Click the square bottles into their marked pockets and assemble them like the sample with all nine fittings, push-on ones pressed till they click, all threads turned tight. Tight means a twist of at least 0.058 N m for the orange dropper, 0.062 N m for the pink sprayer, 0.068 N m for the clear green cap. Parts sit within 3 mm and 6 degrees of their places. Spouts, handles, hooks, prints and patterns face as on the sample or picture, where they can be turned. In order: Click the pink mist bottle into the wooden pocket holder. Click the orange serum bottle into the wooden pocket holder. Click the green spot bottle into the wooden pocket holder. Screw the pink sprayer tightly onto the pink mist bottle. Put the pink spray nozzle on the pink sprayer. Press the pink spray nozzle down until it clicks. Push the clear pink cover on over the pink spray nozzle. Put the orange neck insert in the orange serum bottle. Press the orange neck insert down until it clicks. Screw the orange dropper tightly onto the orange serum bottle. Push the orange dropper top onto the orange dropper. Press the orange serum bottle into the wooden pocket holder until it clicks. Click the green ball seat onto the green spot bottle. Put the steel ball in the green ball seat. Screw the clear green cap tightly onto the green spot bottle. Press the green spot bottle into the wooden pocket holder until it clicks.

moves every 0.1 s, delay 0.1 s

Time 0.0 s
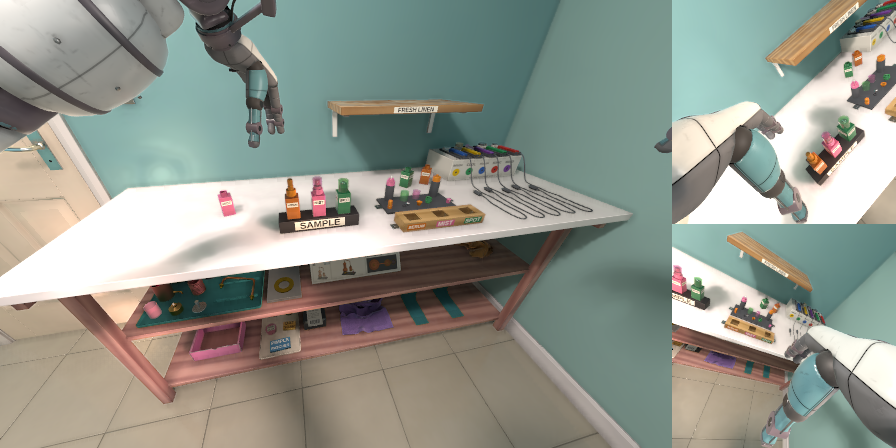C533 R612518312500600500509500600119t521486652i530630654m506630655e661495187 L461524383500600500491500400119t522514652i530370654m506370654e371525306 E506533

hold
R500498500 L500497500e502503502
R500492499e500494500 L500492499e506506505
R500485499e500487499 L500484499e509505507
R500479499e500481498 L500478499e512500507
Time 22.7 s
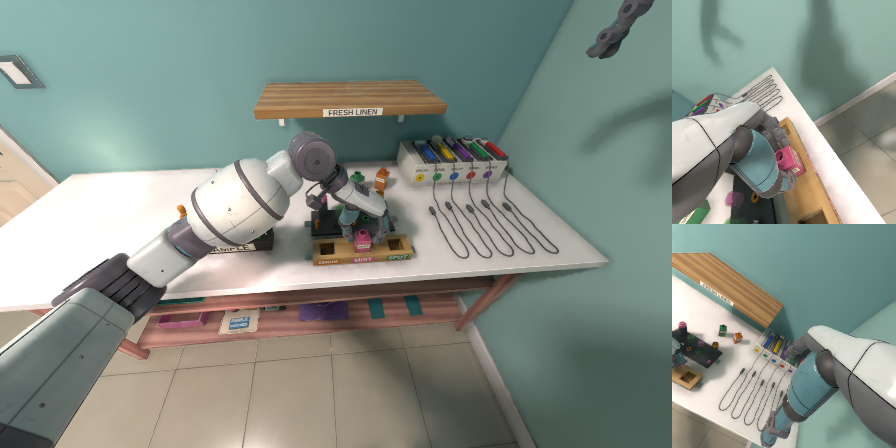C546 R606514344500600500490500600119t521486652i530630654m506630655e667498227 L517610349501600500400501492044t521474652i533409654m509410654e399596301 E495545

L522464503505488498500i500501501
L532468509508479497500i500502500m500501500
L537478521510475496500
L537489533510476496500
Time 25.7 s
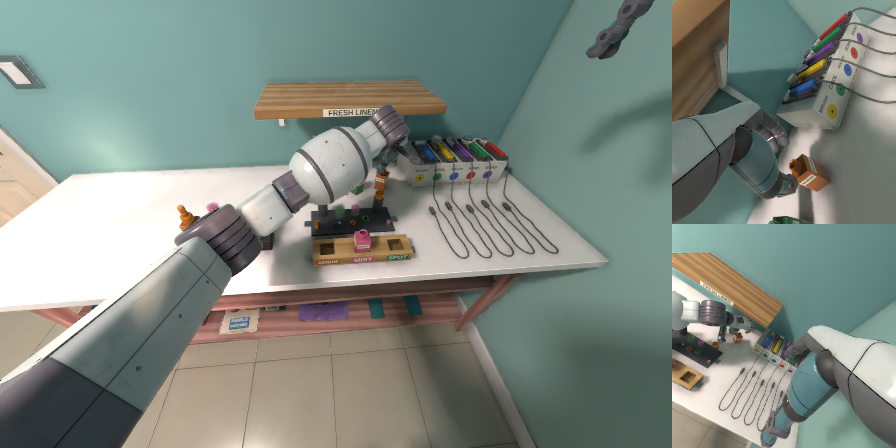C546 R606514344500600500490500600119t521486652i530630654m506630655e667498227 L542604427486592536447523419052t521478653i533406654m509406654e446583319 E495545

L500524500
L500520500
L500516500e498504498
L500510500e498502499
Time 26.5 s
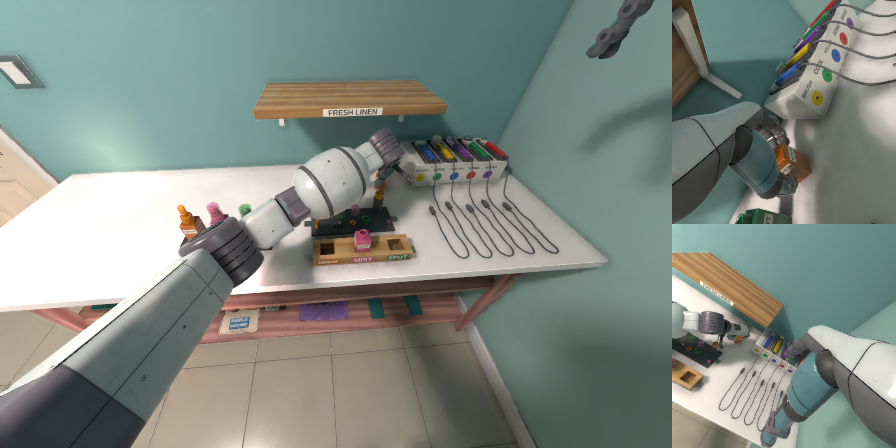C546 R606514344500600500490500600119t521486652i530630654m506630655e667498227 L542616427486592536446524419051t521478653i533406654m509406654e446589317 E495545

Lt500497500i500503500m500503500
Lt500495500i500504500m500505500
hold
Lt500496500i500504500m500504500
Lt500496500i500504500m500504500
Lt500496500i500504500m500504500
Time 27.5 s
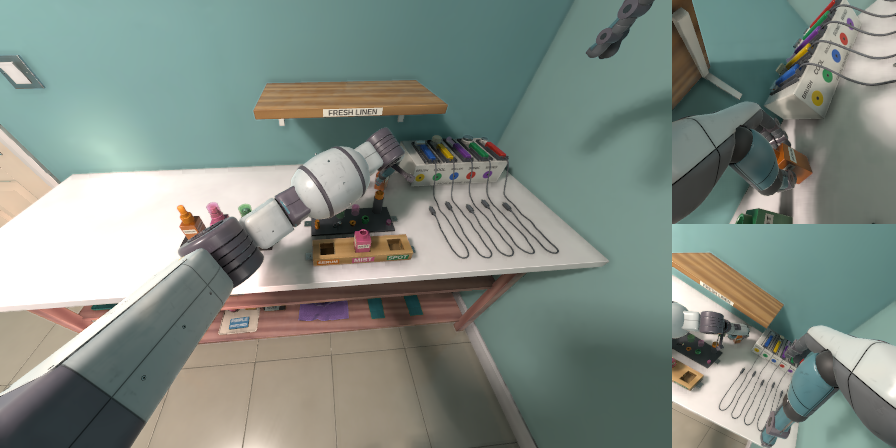C546 R606514344500600500490500600119t521486652i530630654m506630655e667498227 L542616427486592536446524419038t521473654i533415654m509413655e446589317 E495545

Lt503472493i499510498m499513496
Lt503465489i498516496m499517494
L499498499
L498494497t503466489i498517495m499518494
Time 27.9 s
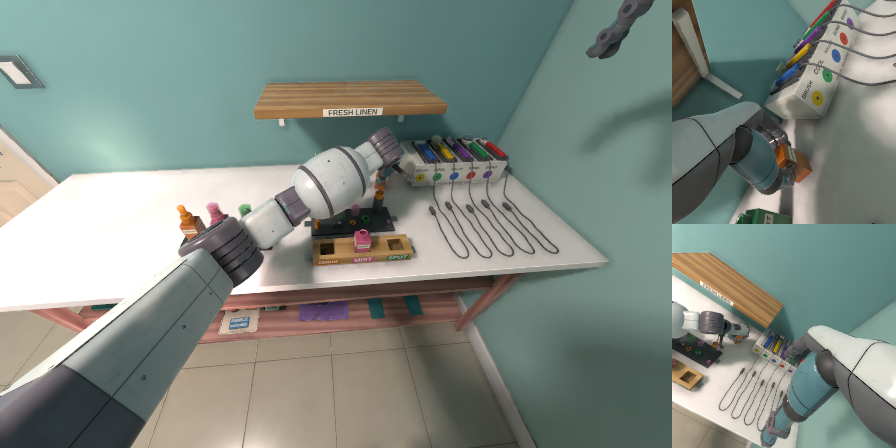C546 R606514344500600500490500600119t521486652i530630654m506630655e667498227 L542616427486592536446523419033t522469653i533415654m509415654e446589317 E495545

L493489490m499517494
L485486481
L478485472
L473483465
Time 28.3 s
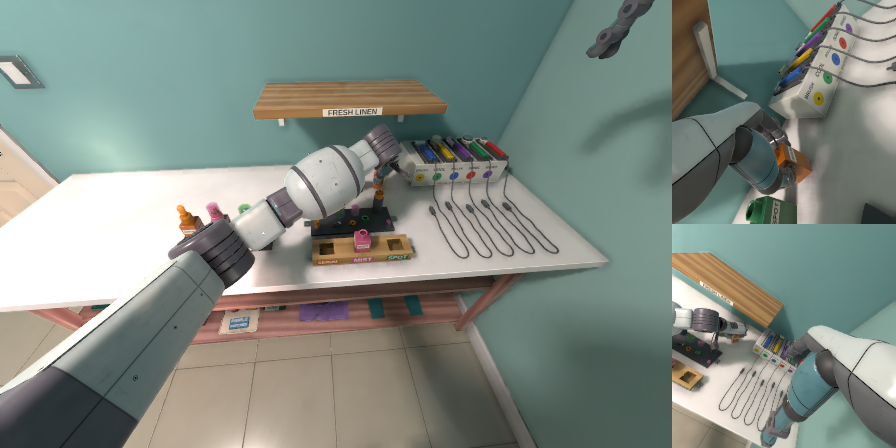C546 R606514344499600500490500600119t521486652i530630654m506630655e667498227 L538612422486592536446524419033t522469653i533416654m509416654e441589316 E495545

L471484459500504500500e455505490
L470486457500512501500
L469488456499518501500
L468490456499521500500
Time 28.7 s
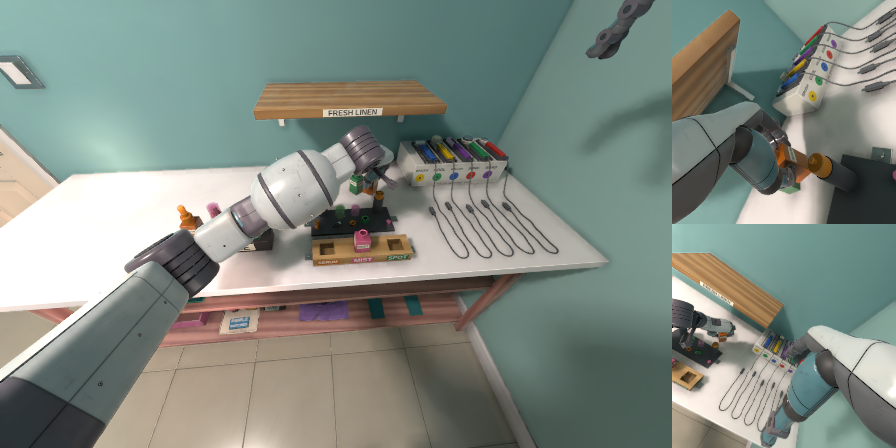C546 R606514344499600500490500600119t521486652i530630654m506630655e667498227 L527605406490592539438525425033t522469653i533416654m509416654e423592312 E495545

L469492455498522500500
L470494455498523500500
L471495454498523500500e444489476
L470498454499523500500
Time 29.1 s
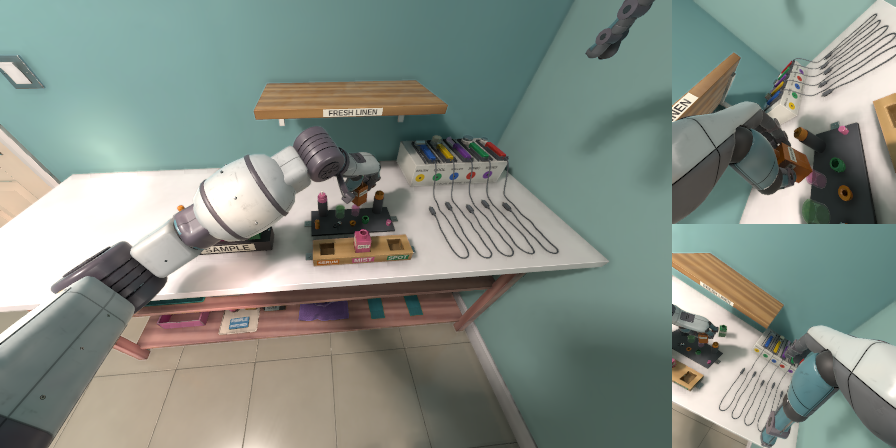C546 R606514344499600500490500600119t521486652i530630654m506630655e668498227 L516602388501592540419524447033t522469653i533416654m509416654e400592303 E495545

L471499454499523500500
L471501454498524500500
L472502454498524500500
L473505454498523500500t502465488
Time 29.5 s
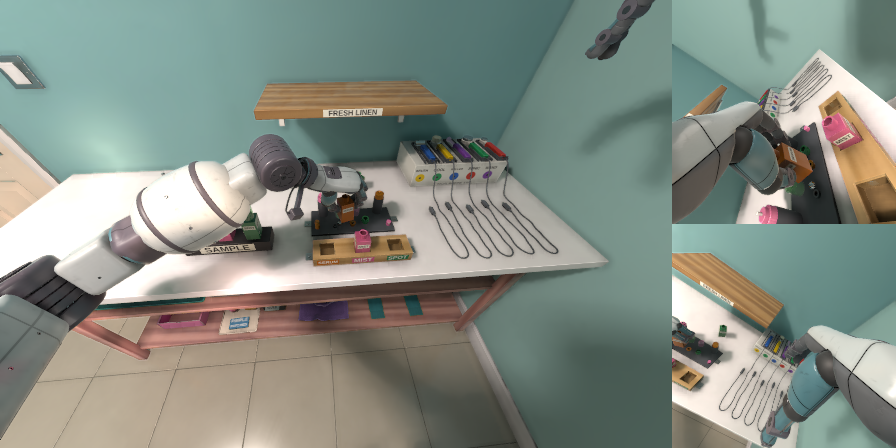C546 R606515344499600500490500600119t521486652i530630654m506630655e668498227 L505602369513592537406523476033t522469653i533416654m509416654e380588292 E495545

L476507457498517500500
L479507462498509500500
L484506469
L489506477499501500500
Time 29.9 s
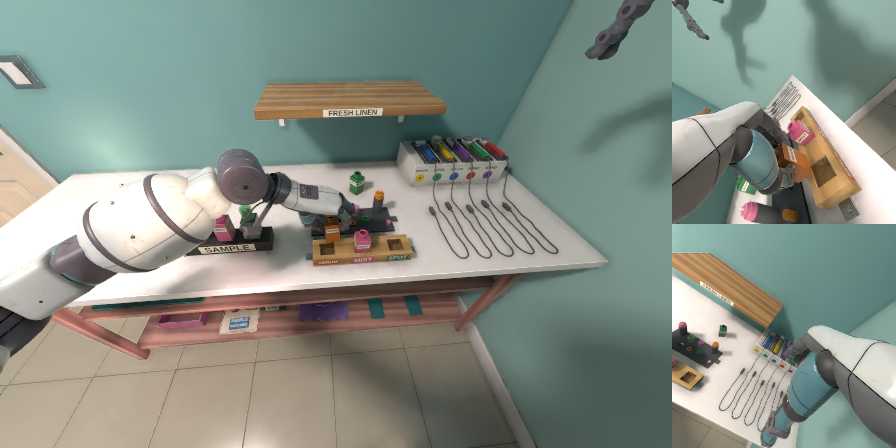C546 R606515344499600500490500600119t521486652i530630654m506630655e668498227 L496605352520592534403523494033t522469653i533416654m509416654e367586281 E495545

L494505485
L497503493
L499501497
hold
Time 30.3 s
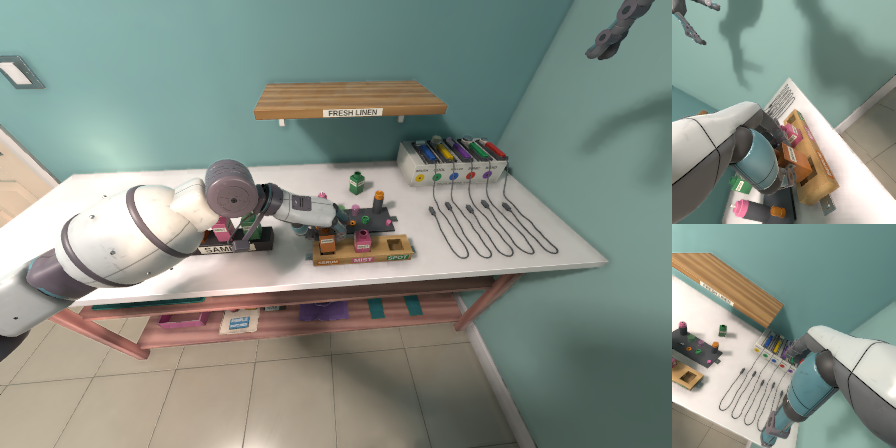C546 R606514344500600500490500600119t521486652i530630654m506630655e667498227 L493606347520592533403523495033t522469653i533416654m509416654e362586275 E495545

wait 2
L501501500499501502500
L501503500499502504500
L501505500
L501507500500501502500e500498502
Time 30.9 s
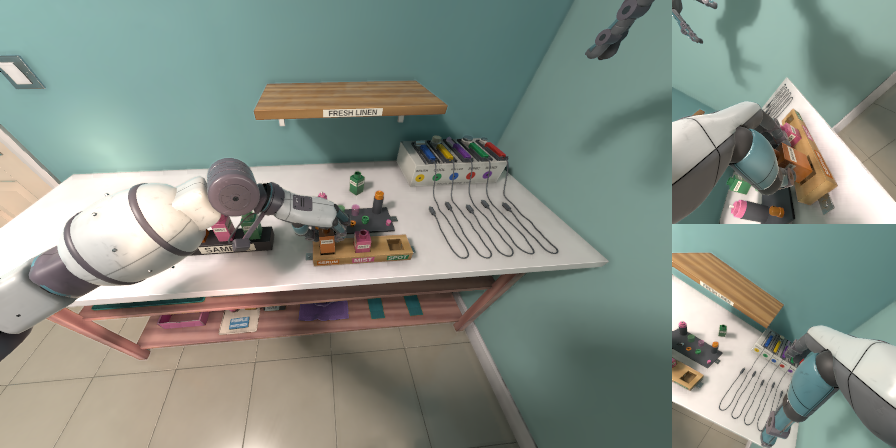C546 R606514344500600500490500600119t521486652i530630654m506630655e667498227 L493607347518593532402521496033t522469653i533416654m509416654e363586276 E495545

L500508500
L500509500
L500510500
L500510500
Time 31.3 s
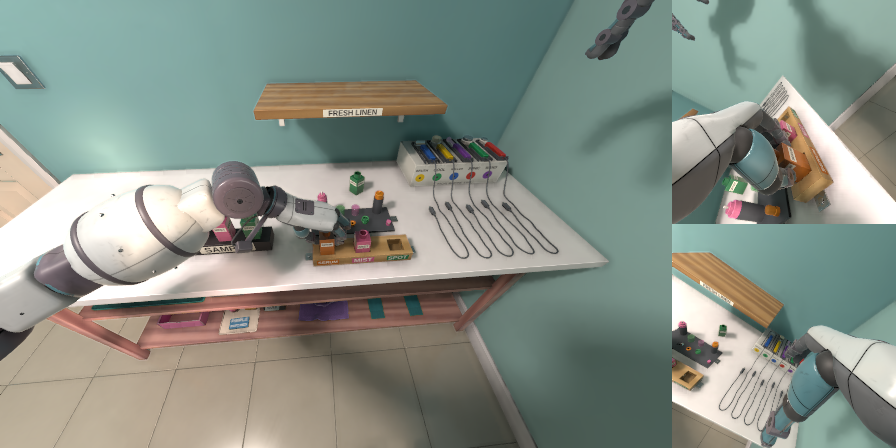C546 R606514344500600500490500600119t521486652i530630654m506630655e667498227 L493610347517593532402519497033t522469653i533416654m509416654e363586277 E495545

L500509500
L500508500
L500509500
L500512500
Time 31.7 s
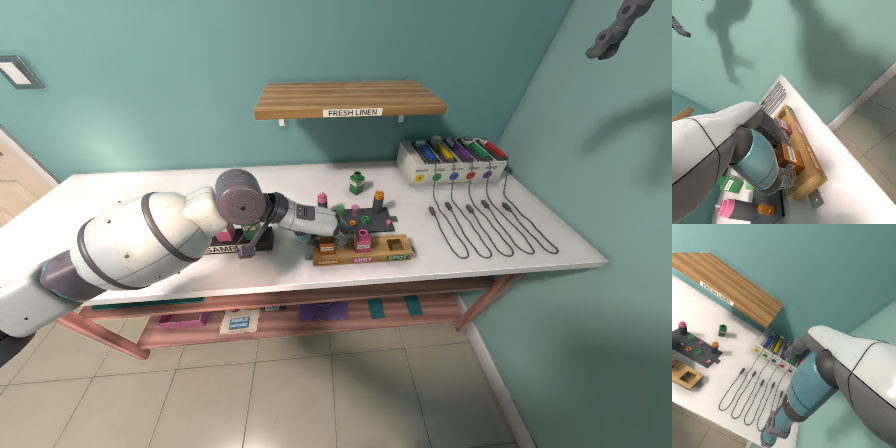C546 R606514344500600500490500600119t521486652i530630654m506630655e667498227 L493614347517593532402519497033t521469653i533416654m509416654e363588276 E495545

L500515500500500500500
L500517500
L500517500
L500517501
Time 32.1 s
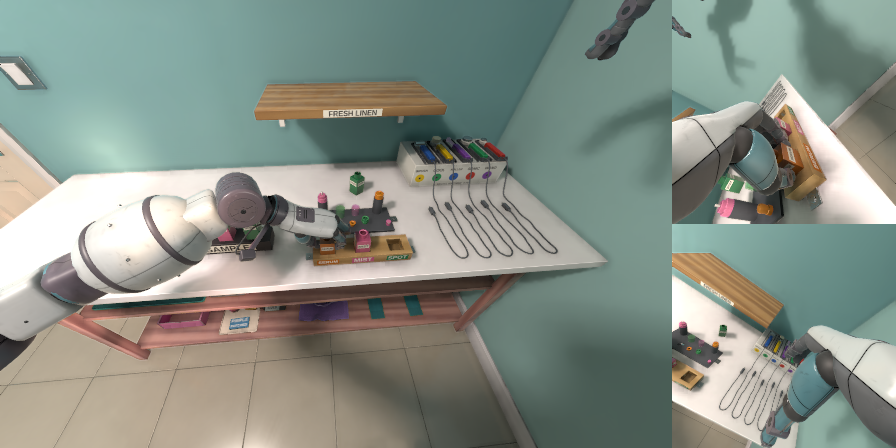C545 R606514344500600500490500600119t521486652i530630654m506630655e667498228 L493615347518593533402520496032t520468653i533416654m508415654e363589275 E495545

hold
hold
L500510501t502482496i500508499m500509498
L500505500t500501500i500501500m500501500
L500503500i500499500m500499500
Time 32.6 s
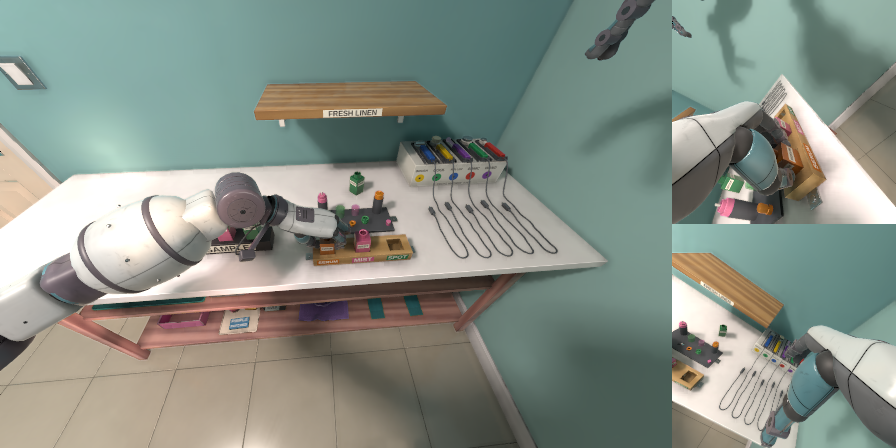C545 R606514344500600500490500600119t521486652i530630654m506630655e667498228 L493614347517593533402520496033t520469653i533415654m508415654e363588275 E495545

L500502500
Lt501500500i500499500
L500499500t500501500m500499500
L500494500499499500500t500505500i500496500m500496500
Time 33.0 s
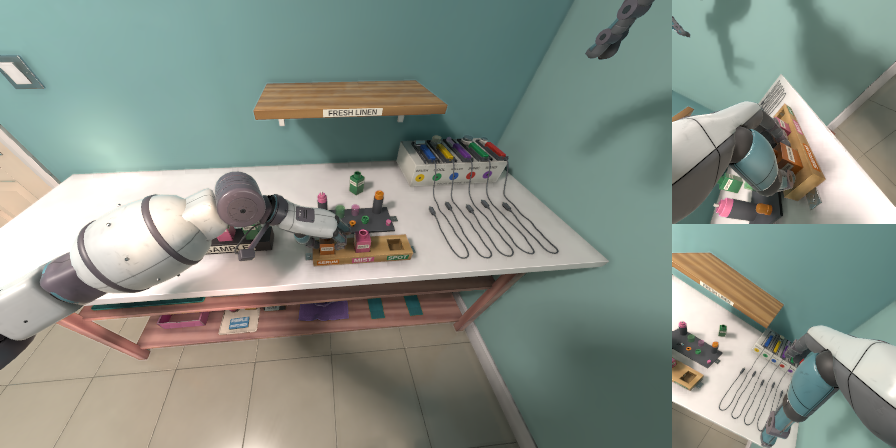C546 R606514344500600500490500600119t521486652i530630654m506630655e667498227 L493614346517593532402519496037t520471653i533413654m508413654e363588275 E495545

L501488501499496500500t501509500i500491500m500492500
L501482503497489500500t502507500i501491500
L502479505495482499500t501503500i501496500m501497500
L504478509493475499500t501500500i501501500
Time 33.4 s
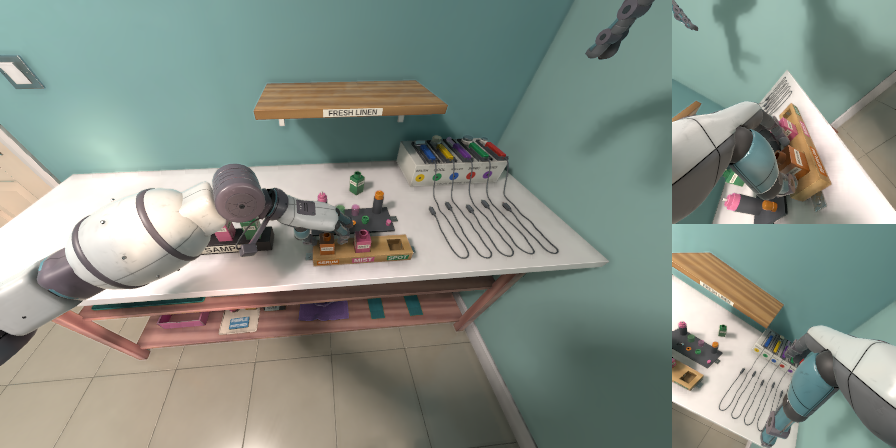C546 R606514344500600500490500600119t521486652i530630654m506630655e667498227 L493609347514594531403519486053t521478653i533405654m508406654e363587276 E495545

L505480514492471498500
L506482521492469497500
L507487527492468496500e524504523
L509491533493468496500
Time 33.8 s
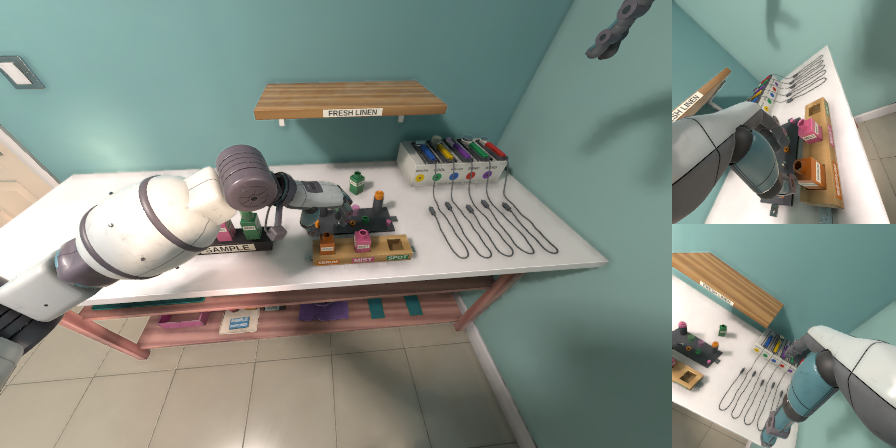C546 R606514344500600500490500600119t521486652i530630654m506630655e667498227 L495602353507597523417519447051t521478653i534407654m509406654e369588282 E495545

L511495537494468495500
L513497542494468494500
L515499546495468493500
L516501551496468493500
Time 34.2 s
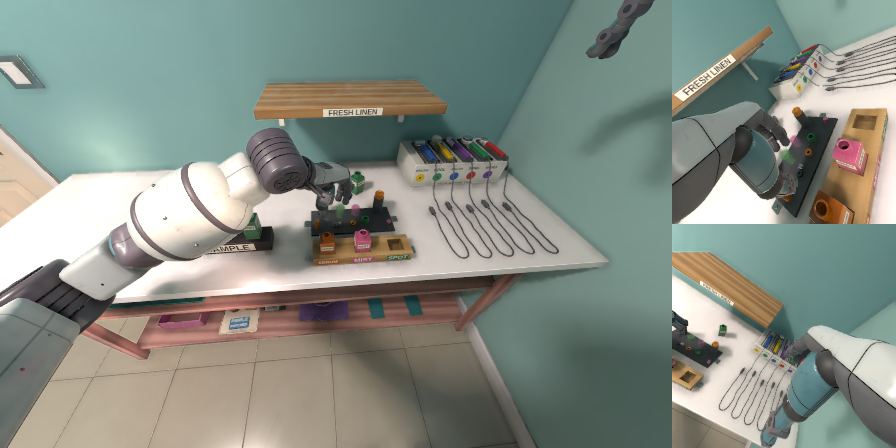C546 R606514344500600500490500600119t521486652i530630654m506630655e667498227 L499599369506599516450517415051t521478653i534407654m509406654e382591293 E495545

L517502553497469493500e549507526
L518502554498469493500e550504525
L519502554500469492500e552503523
L520503553501469492500e555503521
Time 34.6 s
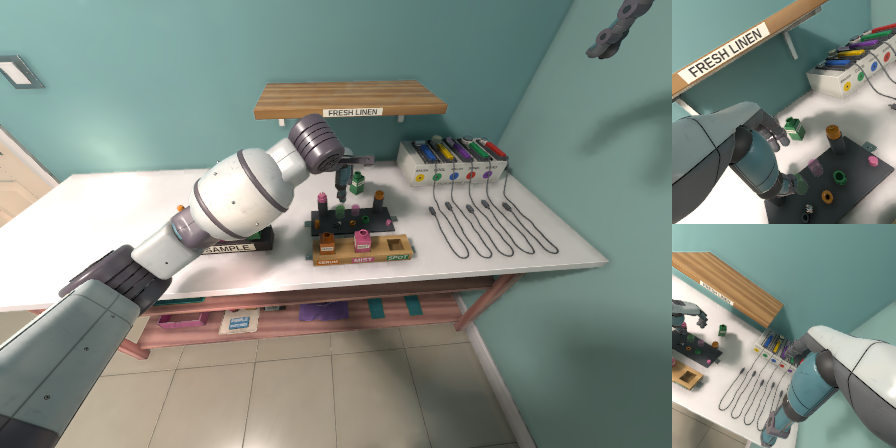C546 R606514344500600500490500600119t521486652i530630654m506630655e667498227 L506600390511598514493514401051t521478653i534407654m509406654e402594303 E495545

L519503552502469492500e557500520
L518502549502468492500e557498518
L517502544503469493500e556496515
L514501534504472494500e549495511
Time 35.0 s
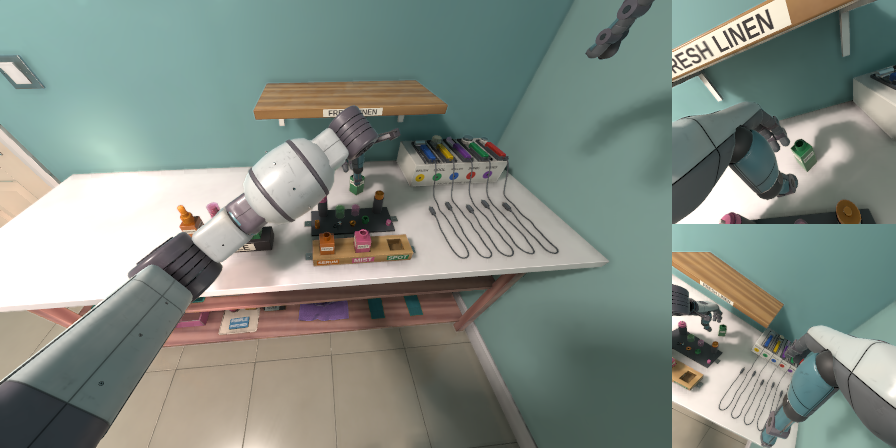C546 R606514344500600500490500600119t521486652i530630654m506630655e667498227 L513600410516597520538513408051t521478653i534407654m509406654e424594311 E495545

L511502524504476495500e540496508
L506502515504482497500
L504502510503488498500
L502500506502493499500
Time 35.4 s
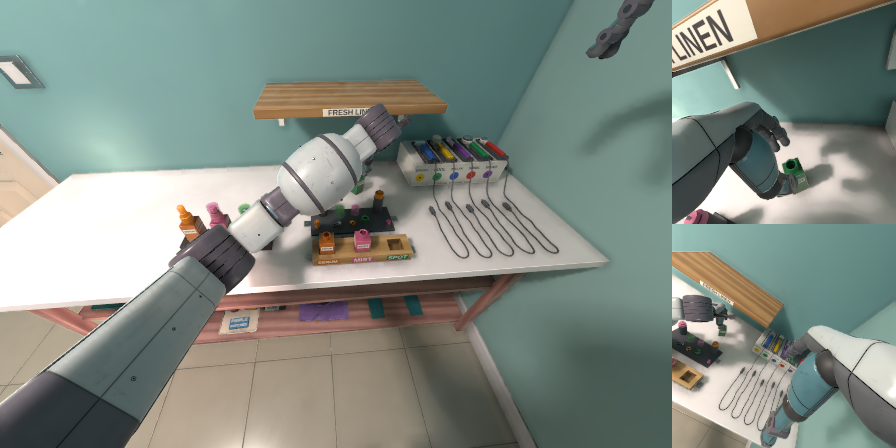C546 R606514344500600500490500600119t521486652i530630654m506630655e667498227 L517601420515595529564513424051t521478653i534407654m509406654e441592315 E495545

L502501504
hold
hold
hold
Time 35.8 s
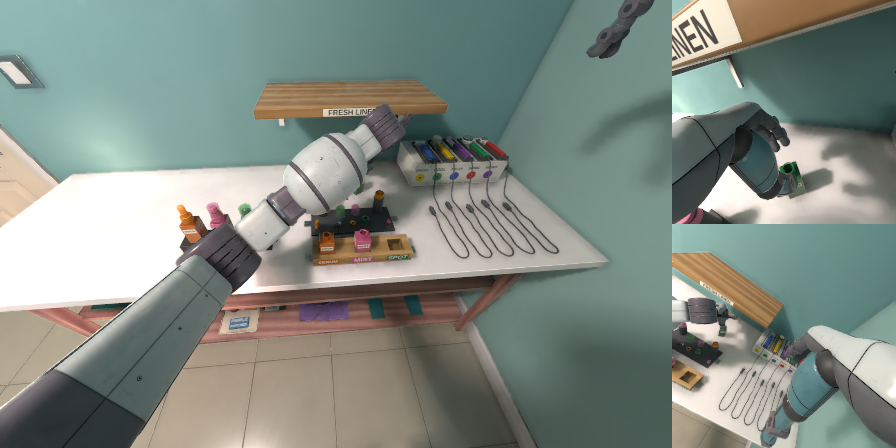C546 R606514344500600500490500600119t521486652i530630654m506630655e667498227 L518601421514594531567513427051t521478653i534407654m509406654e444592316 E495545

hold
L499504500
L499509501
L499516501
L500520500
L500523500
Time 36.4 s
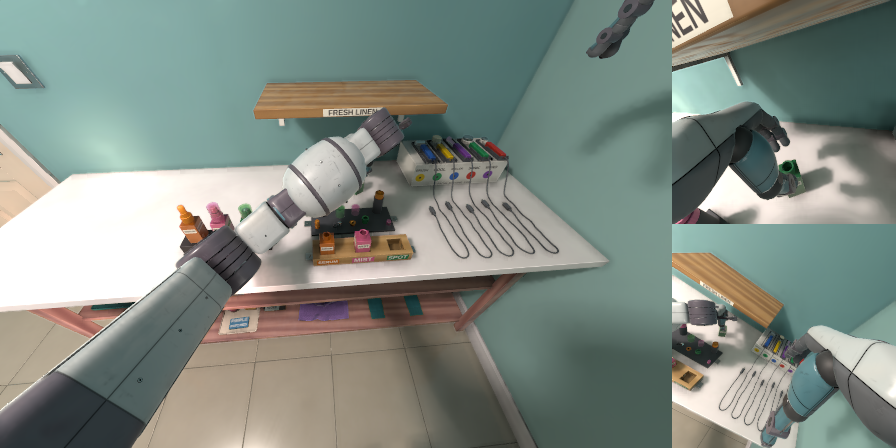C546 R606514344500600500490500600119t521486652i530630654m506630655e667498227 L518604422514594531567513427051t521478653i534407654m509406654e444593315 E495545

L500523500e498507495
L500519500e498505496
L499514500
L500510499
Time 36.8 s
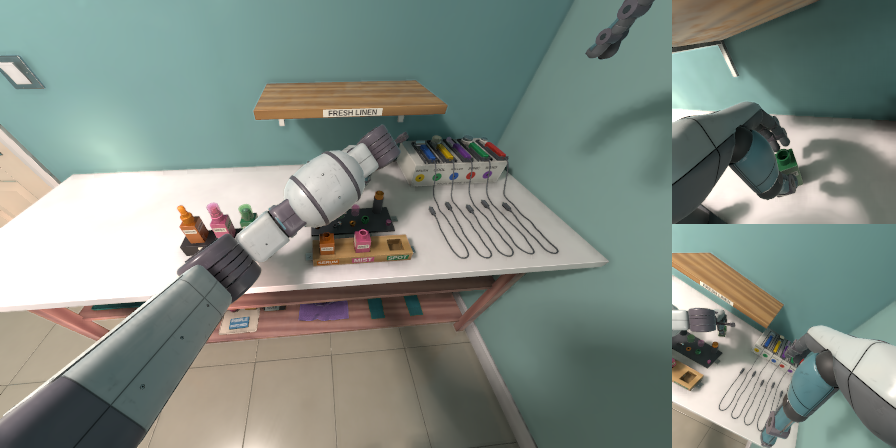C546 R606514344500600500490500600119t521486652i530630654m506630655e667498227 L517613422514594531567514427051t521478653i534407654m509406654e443597313 E495545

hold
L501501500
hold
hold
hold
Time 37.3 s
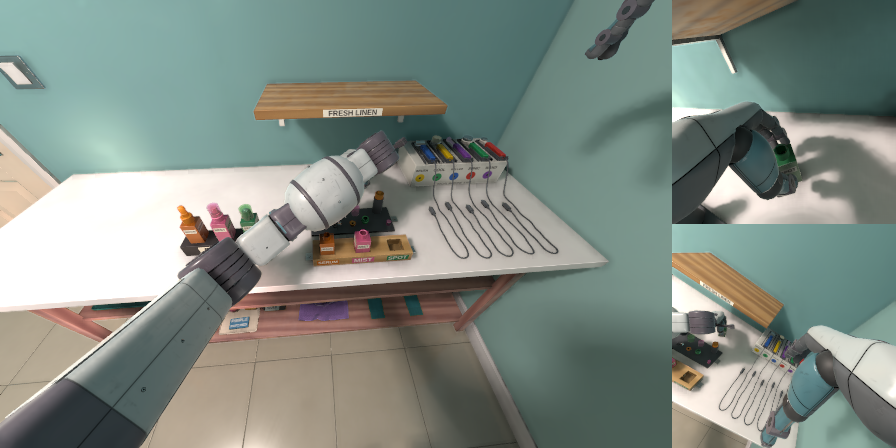C546 R606515344500600500490500600119t521486652i530630654m506630655e667498227 L518616422514594531567513427051t521478653i534407654m509406654e443598312 E495545

Lt500497500i500503500m500503500
Lt500496500i500504500m500505500
Lt500496500i500504500
Lt500496500i500504500m500505500
Lt500497500i500504500m500504500
Lt500497500i500504500m500504500
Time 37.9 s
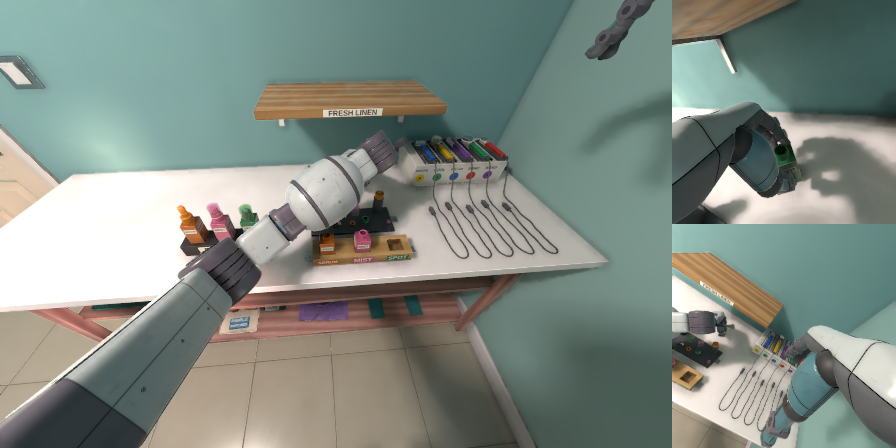C546 R606515344500600500490500600119t521486652i530630654m506630655e667498227 L518616422514594531567513427042t521474653i534411654m509411654e443598312 E495545

Lt500497500i500504500m500504500
Lt500496500i500504500m500505500
Lt499500500i500499500m499500500
Lt501488498i499505499m499505498
Lt502474493i498511497m499510496
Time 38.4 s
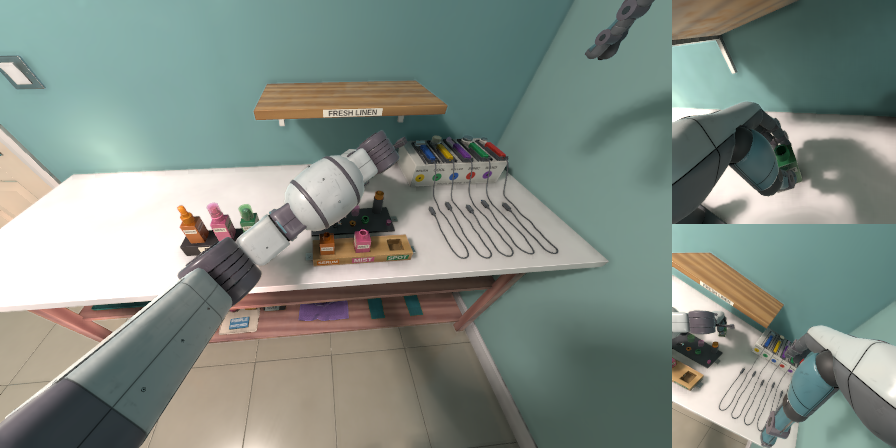C546 R606515344500600500490500600119t521486652i530630654m506630655e667498227 L518616422514594531567513427036t521472653i534415655m509416655e443598312 E495545

Lt503466489i498517495m499515494
L500497499
L500490499t503467489i498518495m500517494
L499482492500502500500m500517494
